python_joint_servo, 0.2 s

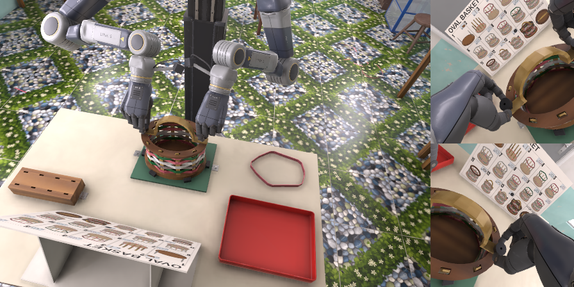R joints 45 49 -103 116 13 -87 73, 417 -88 153, 0 0 -100, 100 -2 0, 9, tips 16 30 124, 16 63 125, 7 44 69, -10 40 61, -21 40 55. L joints 58 21 -89 119 5 -84 28, 418 95 167, 0 -1 -100, -98 18 -1, 9, tips 15 -30 124, 16 -64 125, 6 -45 63, -10 -42 56, -22 -42 51. Torso joints 660. Base. Camera 977 170 813, -63 -5 -77, -16 98 7
right.servo_j([0.786, 0.861, -1.800, 2.025, 0.221, -1.514, 1.267])
right.gripper.move(0.009)
right.move_thumb(0.016, 0.030, 0.124)
right.move_index(0.016, 0.063, 0.125)
right.move_middle(0.007, 0.044, 0.069)
right.move_ring(-0.010, 0.040, 0.061)
right.move_little(-0.021, 0.040, 0.055)
left.servo_j([1.013, 0.359, -1.545, 2.074, 0.090, -1.472, 0.480])
left.gripper.move(0.009)
left.move_thumb(0.015, -0.030, 0.124)
left.move_index(0.016, -0.064, 0.125)
left.move_middle(0.006, -0.045, 0.063)
left.move_ring(-0.010, -0.042, 0.056)
left.move_little(-0.022, -0.042, 0.051)
torso.move(0.660)
base.move(0.000, 0.000, 0.000)

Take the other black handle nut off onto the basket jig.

right.servo_j([0.922, 1.018, -1.879, 2.034, 0.438, -1.156, 0.941])
right.gripper.move(0.000)
right.move_thumb(0.016, 0.042, 0.121)
right.move_index(0.017, 0.051, 0.122)
right.move_middle(0.007, 0.044, 0.066)
right.move_ring(-0.010, 0.041, 0.058)
right.move_little(-0.021, 0.040, 0.053)
left.servo_j([1.010, 0.360, -1.543, 2.074, 0.090, -1.473, 0.480])
left.gripper.move(0.000)
left.move_thumb(0.017, -0.042, 0.120)
left.move_index(0.017, -0.051, 0.121)
left.move_little(-0.021, -0.041, 0.052)
